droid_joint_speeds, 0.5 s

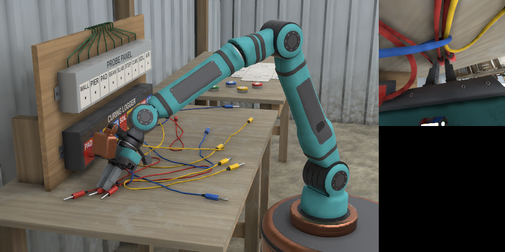R joints -30 20 95 29 24 -39, 829 501 22, 47 51 -72, -73 68 0, 15. Camera 594 1914 637, -1 -95 -30, -100 1 -1

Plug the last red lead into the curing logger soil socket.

[0.01, -0.28, 0.13, -0.75, 0.00, 1.02, 0.93]
